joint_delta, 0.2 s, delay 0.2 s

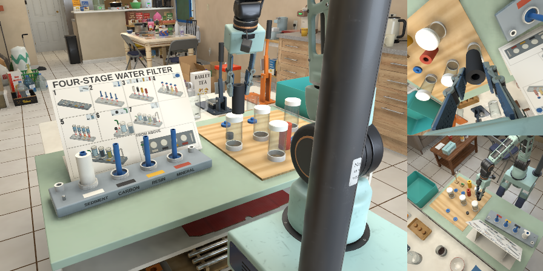R joints 0 4 -14 108 0 52 1, 490 -119 226, 26 -8 -96, 27 96 -1, 37. Torso joints 346. Base. Camera -300 415 483, 81 -43 -39, -47 -88 -2

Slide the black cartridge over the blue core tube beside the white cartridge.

R436481561501493520522490 B500500500
